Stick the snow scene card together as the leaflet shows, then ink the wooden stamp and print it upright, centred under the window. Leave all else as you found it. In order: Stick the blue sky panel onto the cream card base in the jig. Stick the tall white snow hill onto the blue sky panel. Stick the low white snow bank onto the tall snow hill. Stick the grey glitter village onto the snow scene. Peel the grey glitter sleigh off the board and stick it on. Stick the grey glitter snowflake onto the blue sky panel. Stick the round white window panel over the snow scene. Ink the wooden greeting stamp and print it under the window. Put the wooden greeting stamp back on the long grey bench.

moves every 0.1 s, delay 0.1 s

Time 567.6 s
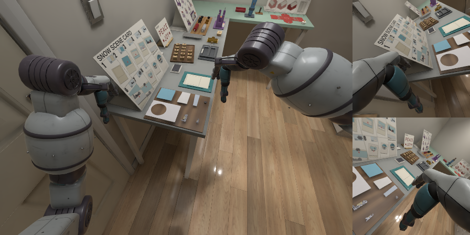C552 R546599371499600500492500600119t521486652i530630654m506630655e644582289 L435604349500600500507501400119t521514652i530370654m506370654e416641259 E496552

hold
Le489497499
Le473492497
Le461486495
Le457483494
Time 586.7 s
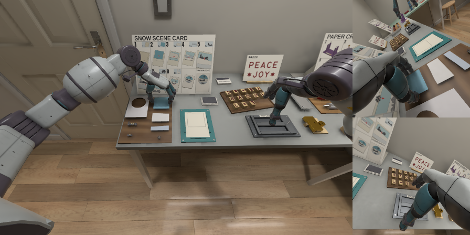C550 R591600347499600500527500596119t521486652i530630654m506630655e655583237 L481628388500600500400500498070t521487653i534397655m509397655e379594311 E517551

L501502500
hold
L501502501
hold
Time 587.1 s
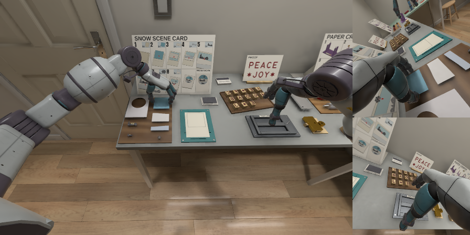C550 R591600347499600500527500596119t521486652i530630654m506630655e655583237 L482628388500600500400500497070t521487653i534397655m509397655e379594312 E517551

L501502501
hold
L501502500
hold
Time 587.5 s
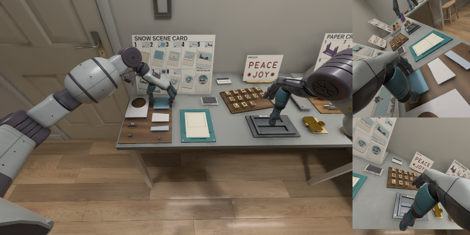C550 R591600347499600500527500596119t521486652i530630654m506630655e655583237 L482629388500600500400500497070t521487653i534397655m509397655e380594312 E517551

L501502501
hold
L501502501
hold
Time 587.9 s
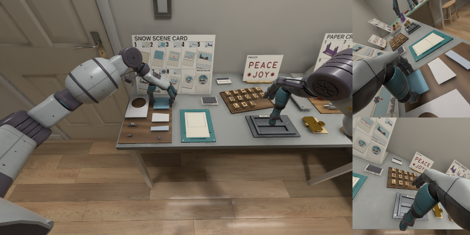C550 R591600347499600500527500596119t521486652i530630654m506630655e655583237 L483630389500600500400500497070t522488653i534397655m509397655e380595312 E517551

L500500500
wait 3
Lt499499500
hold
hold
Lt500496500i500504500m500504500
Lt500493500i500505500m500505500
L499500499t500495500i500505500m500505500
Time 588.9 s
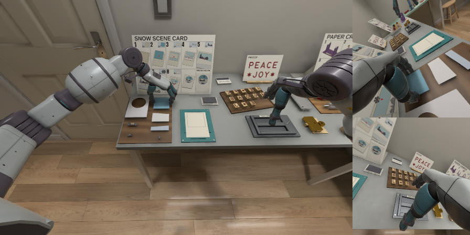C550 R591600347499600500527500596119t521486652i530630654m506630655e655583237 L482629388500600500400500497069t521487653i534398655m509398655e380595312 E517551

Lt500496500i500505500m500505500
Lt500496500i500505500m500505500
Lm500505500
Lt500499500i500500499m500501500
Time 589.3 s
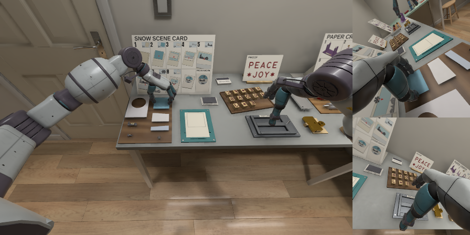C550 R591600347499600500527500596119t521486652i530630654m506630655e655583237 L482629388500600500400500497058t521482653i534404655m509402655e380595312 E517551

Lt500498500
Lm500501499
Li500501501
L500500500
Lt500498500m500503500
Li500501500
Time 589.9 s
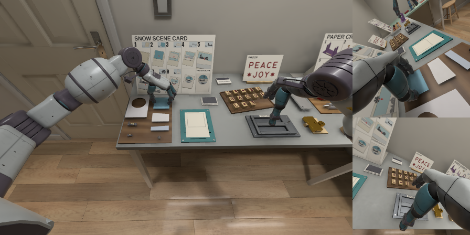C550 R591600347499600500527500596119t521486652i530630654m506630655e655583237 L482629388500600500400500497058t521482653i534405655m509402654e380595312 E517551

hold
hold
L500499500
L501497500
L504491498
